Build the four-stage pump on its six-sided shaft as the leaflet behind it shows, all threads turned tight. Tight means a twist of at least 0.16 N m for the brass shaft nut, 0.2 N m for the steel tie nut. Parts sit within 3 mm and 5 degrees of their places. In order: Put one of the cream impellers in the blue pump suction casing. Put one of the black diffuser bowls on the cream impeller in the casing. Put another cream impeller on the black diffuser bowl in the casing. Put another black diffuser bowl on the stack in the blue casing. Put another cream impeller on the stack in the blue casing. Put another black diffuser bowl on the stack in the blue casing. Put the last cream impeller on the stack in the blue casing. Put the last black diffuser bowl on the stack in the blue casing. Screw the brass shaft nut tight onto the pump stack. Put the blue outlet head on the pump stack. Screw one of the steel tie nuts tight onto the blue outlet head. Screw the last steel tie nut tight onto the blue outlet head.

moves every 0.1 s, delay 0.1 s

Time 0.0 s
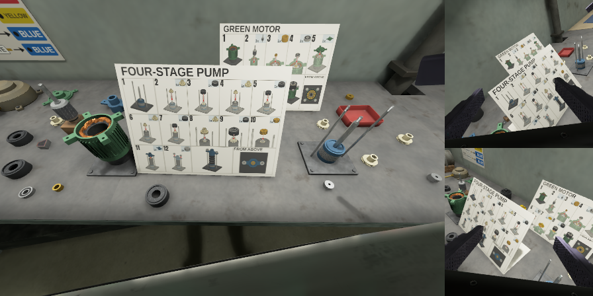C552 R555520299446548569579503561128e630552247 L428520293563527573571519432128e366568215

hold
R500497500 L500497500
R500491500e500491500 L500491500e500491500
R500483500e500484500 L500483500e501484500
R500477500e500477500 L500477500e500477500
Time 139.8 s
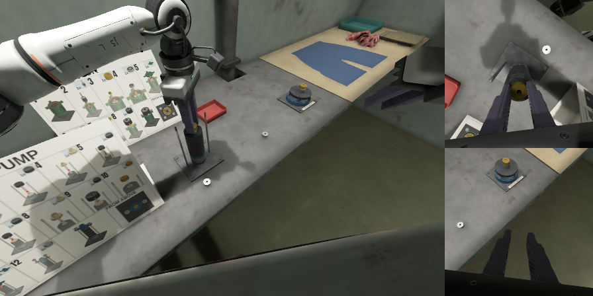C552 R593565335515582555596500473028e632531246 L474588339501600500472500404028e414531293

L497503500500552501500
L497503501500552501500
L497503501500553501500
L497503501500553500500
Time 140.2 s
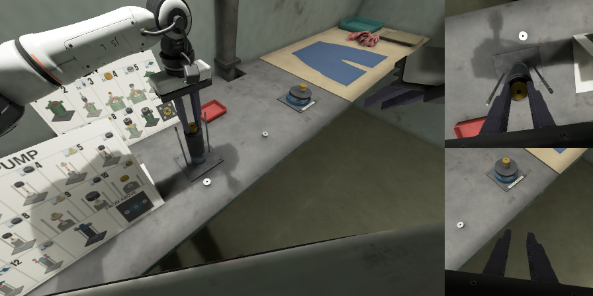C552 R593565335515582555596500473028e632531246 L474588339500600499413500451028e414531294

L498503501500552500500
L498503501501552500500
L498503502501552500500
L499503502500549500500
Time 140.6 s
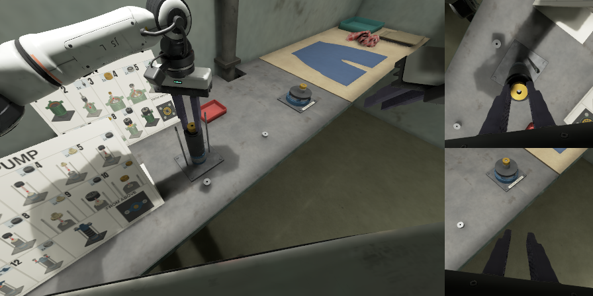C552 R593565335515582555596500473028e632531246 L473589339500600499402500518028e414531293

L499502501500531501500
hold
L499502501500502500500
hold
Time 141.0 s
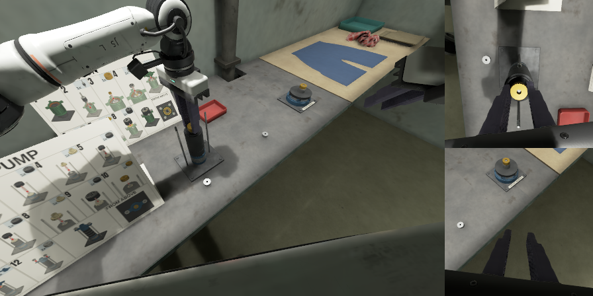C552 R593565335515582555596500473028e632531246 L473589339500600500427500568028e414531293

hold
L500503501500500500510
L500503501500500500507
hold
hold
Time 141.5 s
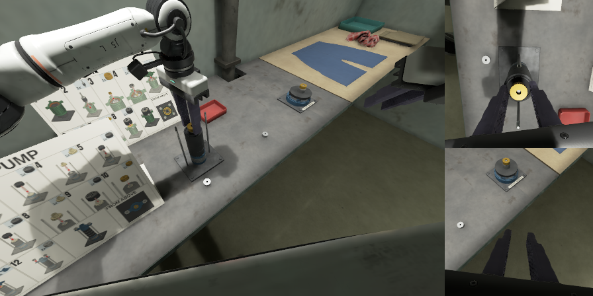C552 R593565335515582555596500473028e632531246 L473589339500600500427500568038e414532293

L500499500500497500500
L500499500500477500500
L500500500500456501500
L500500500500447501500
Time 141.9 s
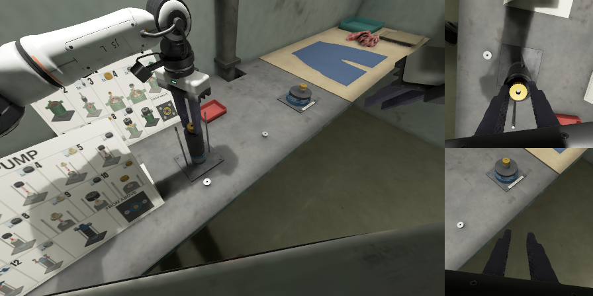C552 R593565335515582555596500473028e632531246 L473589339500600500413500549035e414532293

L500500500500446500500
L500500500500445500500
L500500500500445500500
L500500500500445500500
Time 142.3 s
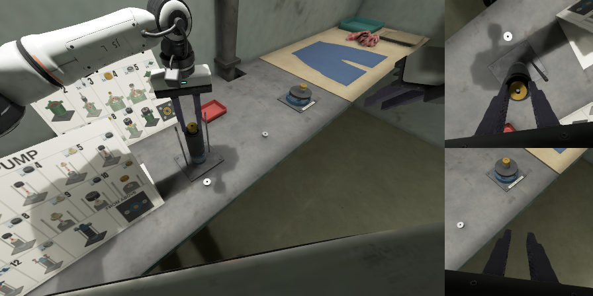C552 R593565335515582555596500473028e632531246 L473589339500600499405499469035e414532293

L500500500500445500500
L500500500500445500500
L500500500500446500500
L500500500500446500500
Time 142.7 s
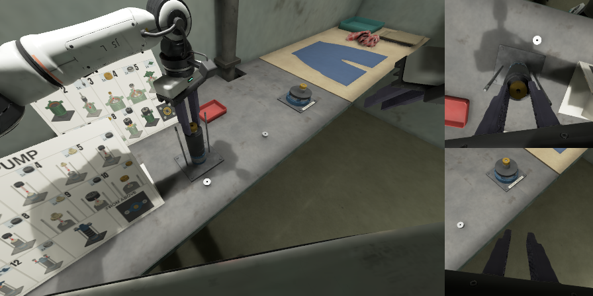C552 R593565335515582555596500473028e632531246 L473589339500600499459499409035e414531293

L500499500500445500500
L500499500500445500500
L500500500500445500500
L500500500500445501500
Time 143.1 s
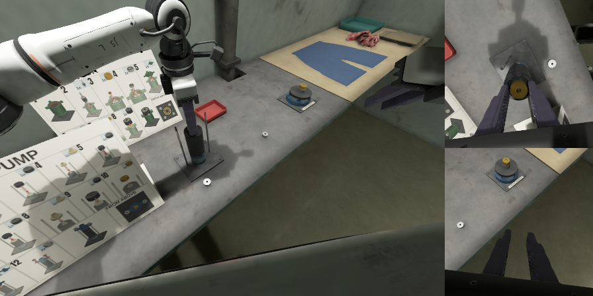C552 R593565335515582555596500473028e632531246 L473589339501600499540499408035e414531293

L500500500500445501500
L500500500500446500500
L500500500501446500500
L500500500500445500500
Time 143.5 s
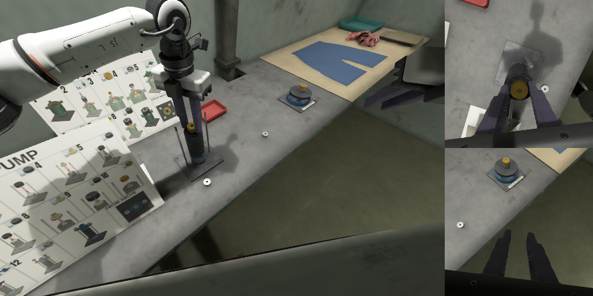C552 R593565335515582555596500473028e632531246 L473589339500600500595499468035e414531293

L500500500500445500500
L500500500500445500500
L499500500500445500500
L499499500500446500500
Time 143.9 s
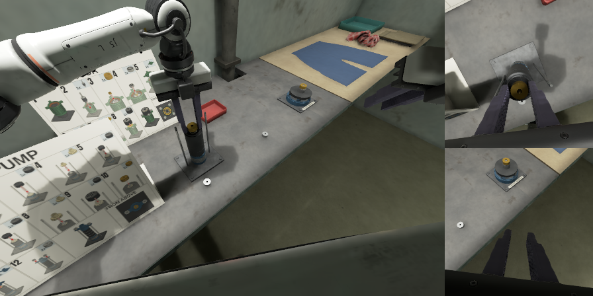C552 R593565335515582555596500473028e632531246 L473589339500600500587499549035e413531293

L500499500500446500500
L500500500500445500500
L500500500500445500500
L500500500499445500500
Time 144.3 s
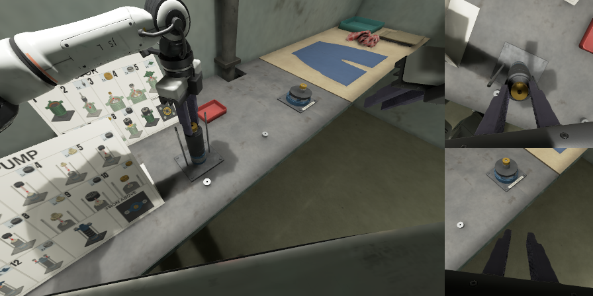C552 R593565335515582555596500473028e632531246 L473589339500600501533499594035e413531293

L500500500499449500500
L500500500500469501500
L500500500500489500500
hold
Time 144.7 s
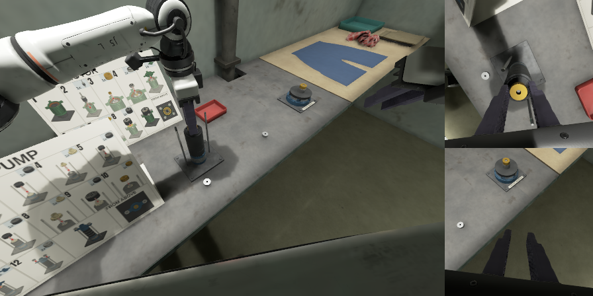C552 R593565335515582555596500473028e632531246 L473589339499600500465499594035e414530293

L500500500500500500464
hold
hold
hold
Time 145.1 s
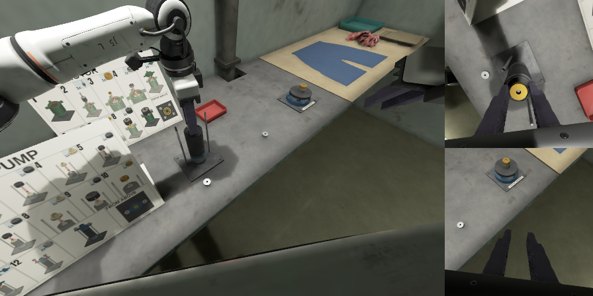C552 R593565335515582555596500473028e632531246 L473589339500600500464500593035e414530293

hold
hold
L500500500500504500500
L500501500500523500500
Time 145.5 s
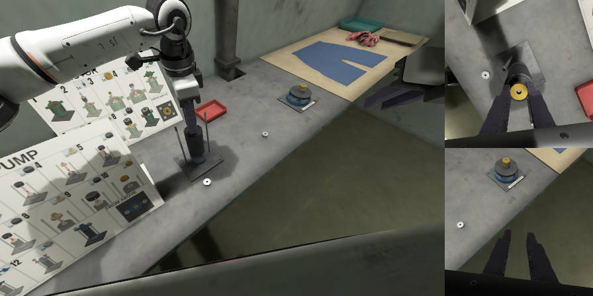C552 R593565335515582555596500473028e632531246 L473589339500600500465500594028e414530293

L500501500500544500500
L500501500500553500500
L500501500500555500500
L500501500500555500500
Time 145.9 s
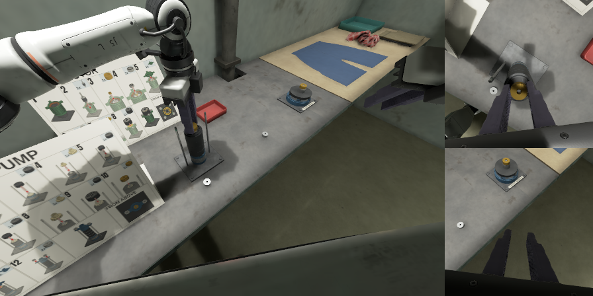C552 R593565335515582555596500473028e632531246 L473589339500600500519500598028e414530293

L500501499500555500500
L500501499500555500500
L500501499500555500500
L499501498500555500500
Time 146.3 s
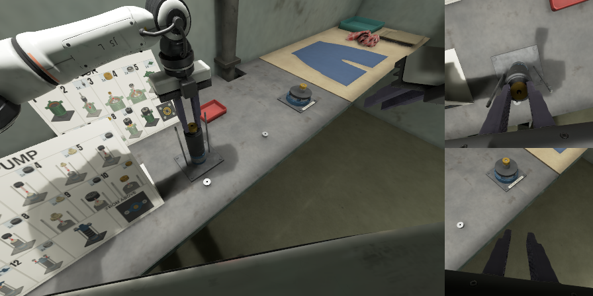C552 R593565335515582555596500473028e632531246 L473589339500600501585500552028e414531293

L499501498500555500500
L499501498499555500500
L499501498499555500500
L498501498500554500500
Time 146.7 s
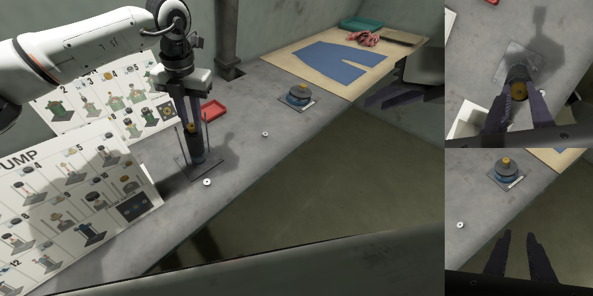C552 R593565335515582555596500473028e632531246 L473589339501600500593500462028e414531293

L498501498499554500500
L498501498499555501500
L497501499500555501500
L497501499500555501500
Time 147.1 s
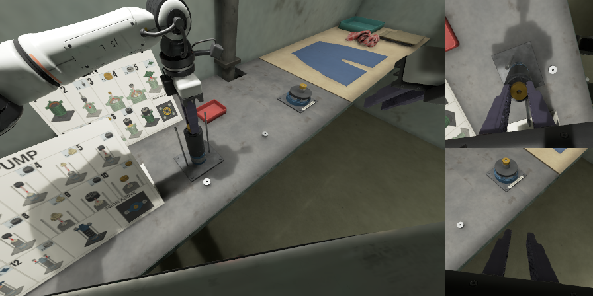C552 R593565335515582555596500473028e632531246 L474589339501600500544500410028e414531293

L497501499500555501500
L497501499500555501500
L497501500500554501500
L497501500500554501500
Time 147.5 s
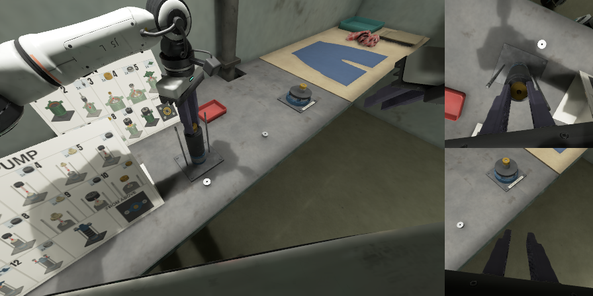C552 R593565335515582555596500473028e632531246 L474589339501600500463500407028e414531293

L497501500500555501500
L497501501500555501500
L497501501500554500500
L498501501501554500500
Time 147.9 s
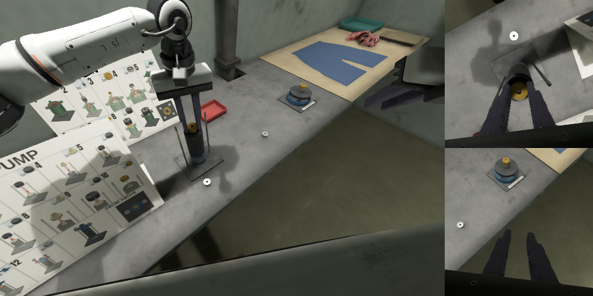C552 R593565335515582555596500473028e632531246 L473589339500600499403500475028e414531293

L498500501501555500500
L498500501500555500500
L499500501500551500500
L499500501500531500500
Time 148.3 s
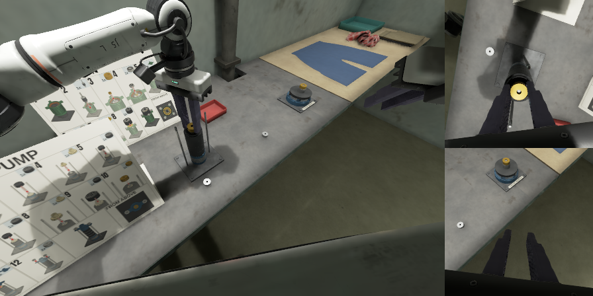C552 R593565335515582555596500473028e632531246 L473589339500600500416500554028e414531293

L499500501500511500500
hold
hold
L499500501500499500510
L499500501501499500507
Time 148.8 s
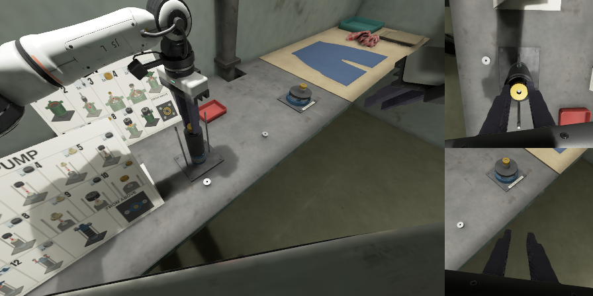C552 R593565335515582555596500473028e632531246 L473589339500600500428500569028e414532293

hold
hold
hold
hold
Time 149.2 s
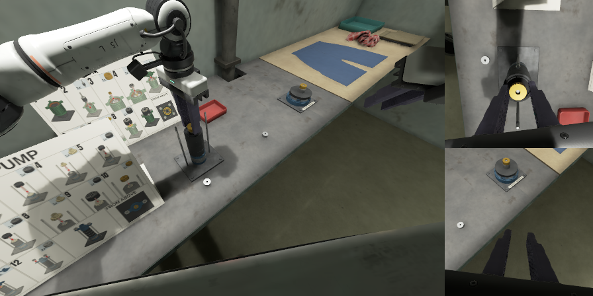C552 R593565335515582555596500473028e632531246 L473589339500600500427500569035e414532293

L501500500500496500500
L500500500500477500500
L500500500500456500500
L500500500500447500500
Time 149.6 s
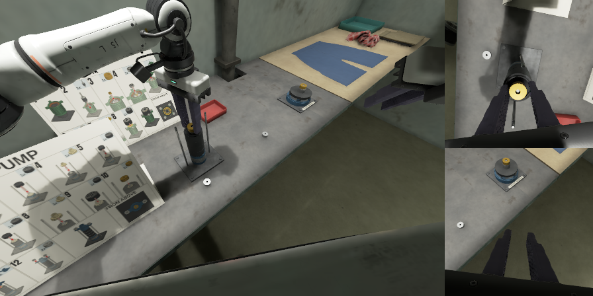C552 R593565335515582555596500473028e632531246 L473589339500600500413500549035e414531293

L501500499499446500500
L500500499499445500500
L500500500500445500500
L500500501500445500500
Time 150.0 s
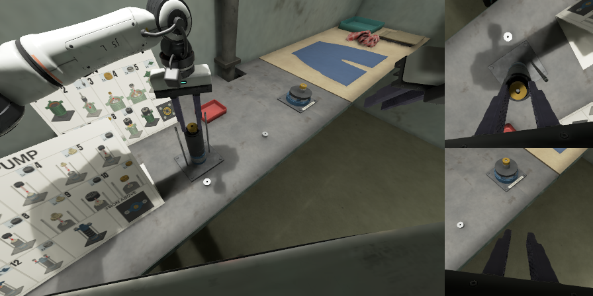C552 R593565335515582555596500473028e632531246 L473589339500600499402499479035e414531293

L500500500500445500500
L500500500500445500500
L500500500500446500500
L500500500500445500500
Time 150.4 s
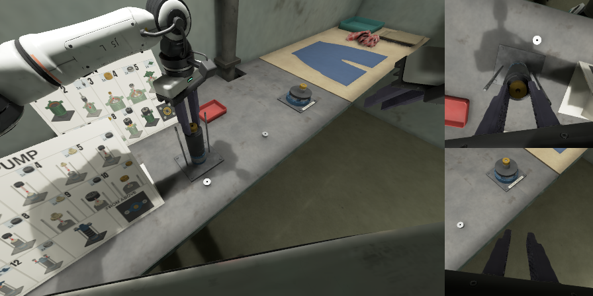C552 R593565335515582555596500473028e632531246 L473589339500600499450499413035e414531293

L500500500500445500500
L500500500500445500500
L500500500500445500500
L500500500500446501500
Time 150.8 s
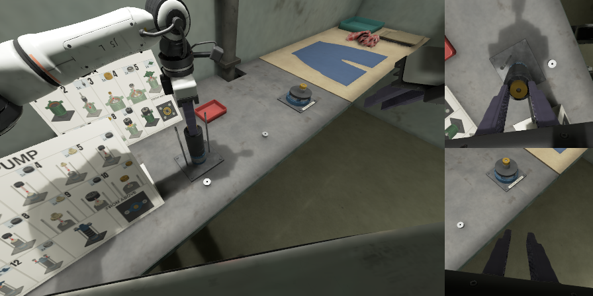C552 R593565335515582555596500473028e632531246 L473589339501600499540499409035e414531293

L500500500500446501500
L500500500500445500500
L500500500500445500500
L500500500500445500500
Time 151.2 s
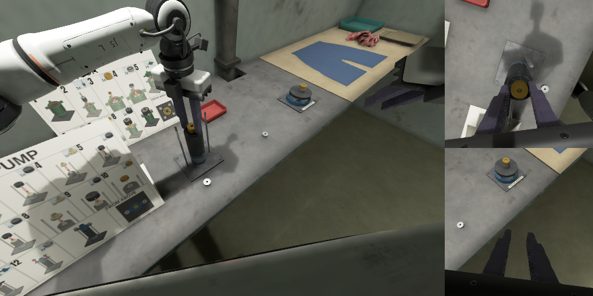C552 R593565335515582555596500473028e632531246 L473589339500600500595499468035e414531293

L500500500500445500500
L500500500500445500500
L500500500500445501500
L500500500500445501500
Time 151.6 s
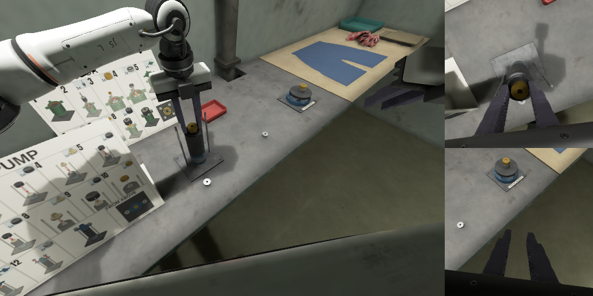C552 R593565335515582555596500473028e632531246 L473589339501600500587500549035e413531293

L500500500500446500500
L500500500500446500500
L500500500500445500500
L500500500500445500500
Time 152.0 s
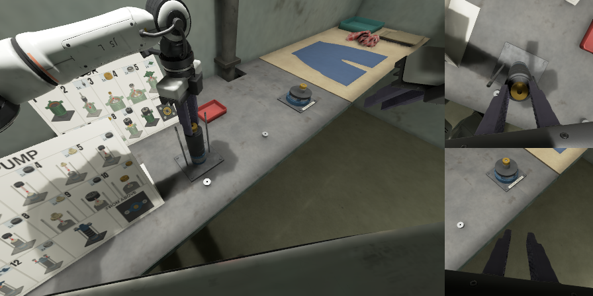C552 R593565335515582555596500473028e632531246 L473589339500600500523500597035e414530293

L500500500500449500500
L500500500500468500500
L500500500
hold
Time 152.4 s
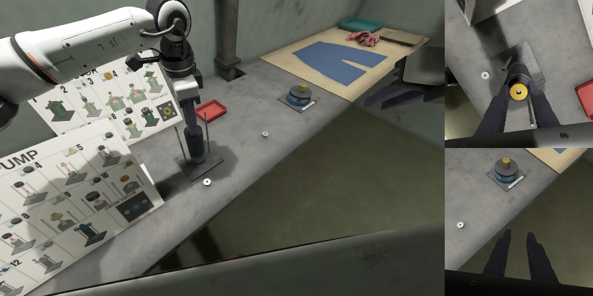C552 R593565335515582555596500473028e632531246 L473589339500600500464500593035e414530293

L500500500500500500465
hold
hold
hold
L500500500500504500500
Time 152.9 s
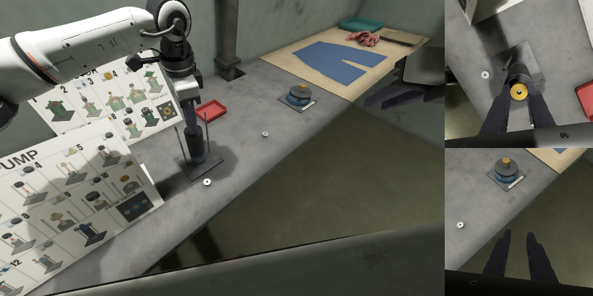C552 R593565335515582555596500473028e632531246 L473589339500600500464500593029e414530293

L500500500500523500500
L500500500500544500500
L500500500500553500500
L500500500500555500500
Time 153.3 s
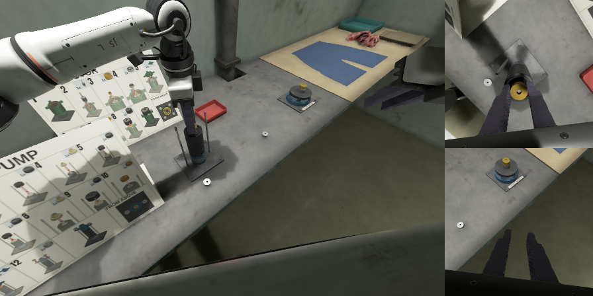C552 R593565335515582555596500473028e632531246 L473589339500600500497500600029e413530293

L500500500500555500500
L500500499500555500500
L500500499500555500500
L500500499500555500500
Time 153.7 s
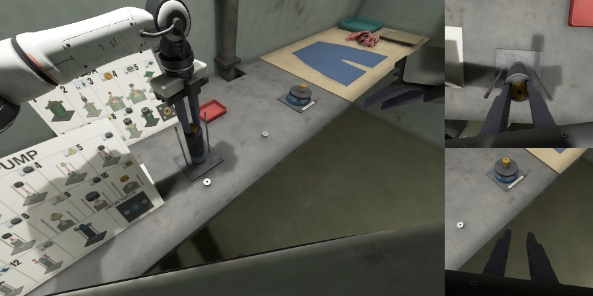C552 R593565335515582555596500473028e632531246 L473589339500600500572499569029e414531293

L499500499500555500500
L499500498500555500500
L499500498500555500500
L499500498500555500500
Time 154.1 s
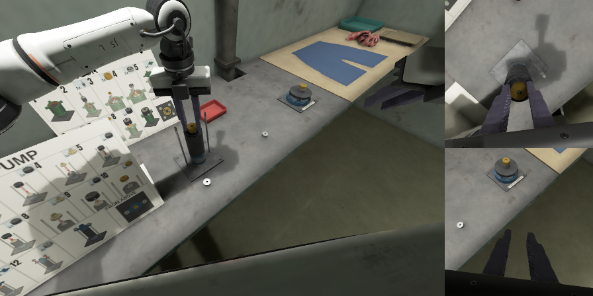C552 R593565335515582555596500473028e632531246 L473589339500600500600500503029e414531293

L498500499500554500500
L498500499499554500500
L498500499499555501500
L498500499500555501500
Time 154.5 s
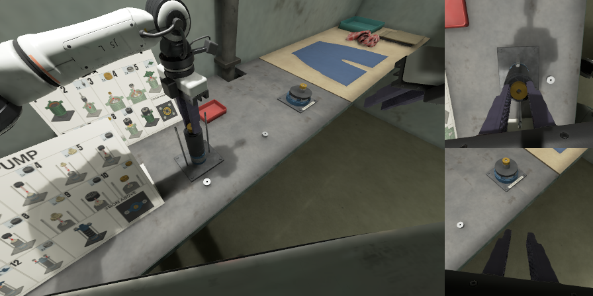C552 R593565335515582555596500473028e632531246 L473589339501600500562500422028e414531293

L498500499500555500500
L498500499500555500500
L498500500500554501500
L498500500500554501500
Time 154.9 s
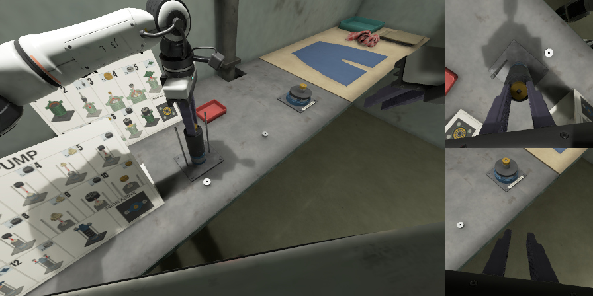C552 R593565335515582555596500473028e632531246 L474589339501600500494500400028e414531293

L498500500500555501500
L498500500500555500500
L498500500500555500500
L498500500500555500500
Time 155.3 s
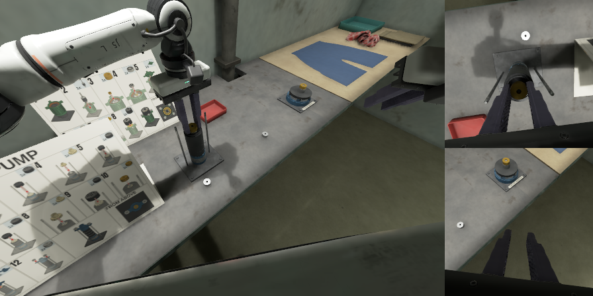C552 R593565335515582555596500473028e632531246 L473589339500600499416500446028e414532293

L498500500501555500500
L498500500501554500500
L498500500500554500500
L498500500500551500500
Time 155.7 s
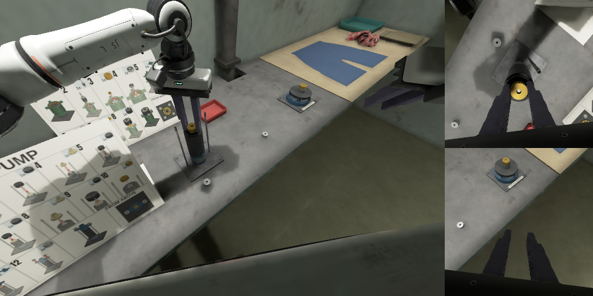C552 R593565335515582555596500473028e632531246 L473589339500600500403500525028e414532293

L499500500500532500500
hold
hold
L499500500500500500500
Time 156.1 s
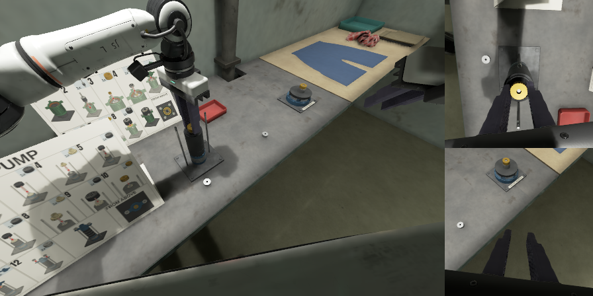C552 R593565335515582555596500473028e632531246 L473589339500600500427500568028e414532293

hold
L499500500500500500510
L499500500500500500507
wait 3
L500500500
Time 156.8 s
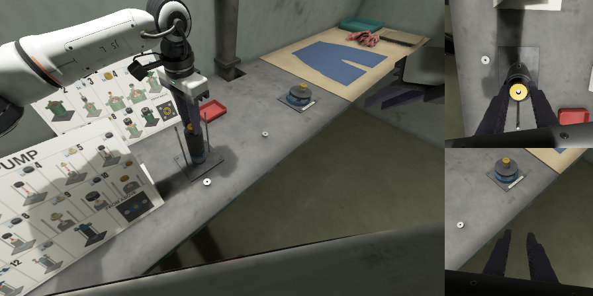C552 R593565335515582555596500473028e632531246 L473589339500600500427500568035e414532293

L500500500500496500500
L500500500500477500500
L500500500500456500500
L500500500500447500500
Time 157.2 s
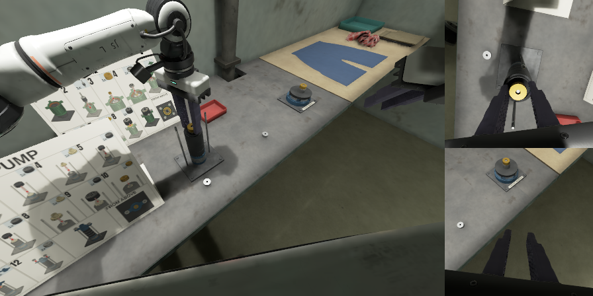C552 R593565335515582555596500473028e632531246 L473589339500600500413500549035e414532293

L500500500500446500500
L500500500500445500500
L501500500500445500500
L501500500500445500500
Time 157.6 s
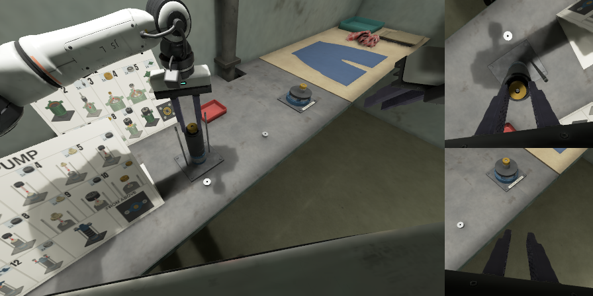C552 R593565335515582555596500473028e632531246 L473589339500600500405500468035e414532293

L500500500500445500500
L500500500500446500500
L500500500500446500500
L500500500500445500500
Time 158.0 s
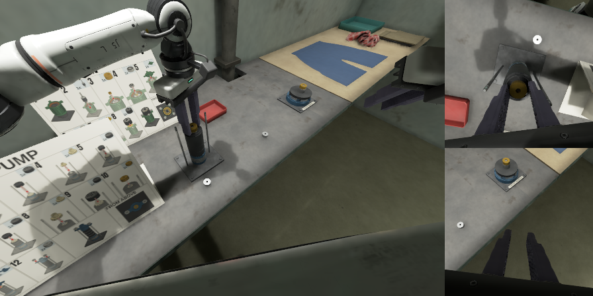C552 R593565335515582555596500473028e632531246 L473589339500600500450500413035e414531293

L500500500500445500500
L500500500500445500500
L500500500500445500500
L500500500500446500500
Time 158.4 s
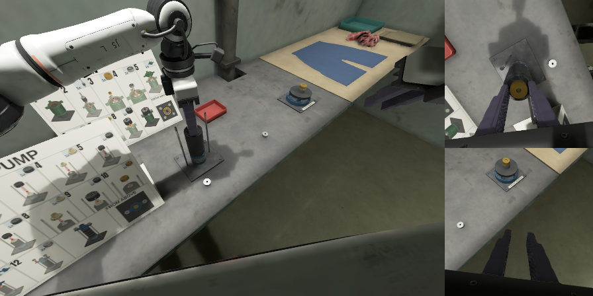C552 R593565335515582555596500473028e632531246 L473589339500600499540500409035e414531293

L500500500500446500500
L500500500501445500500
L500500500501445500500
L500500500500446500500
